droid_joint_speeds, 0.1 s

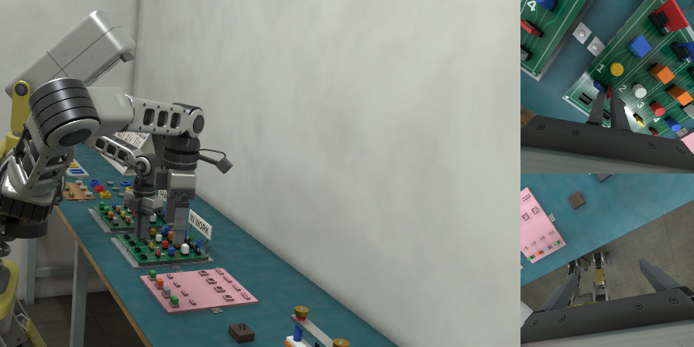R joints -13 131 34 123 -49 81 -134, 321 -243 284, 0 0 -100, 0 -100 0, 110. L joints 103 87 -121 120 -98 74 -102, 326 381 39, 0 0 -100, 69 -72 0, 13. Torso joints 379. Base. Camera 133 -1406 695, 28 93 -24, 96 -26 12

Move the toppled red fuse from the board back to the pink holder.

[0.00, 0.00, 0.00, 0.00, 0.00, 0.00, 0.00, 0.00, 0.00, 0.00, 0.00, 0.00, 0.00, 0.00, 0.00, 1.00, 0.000, 0.000, 0.000, 0.00]
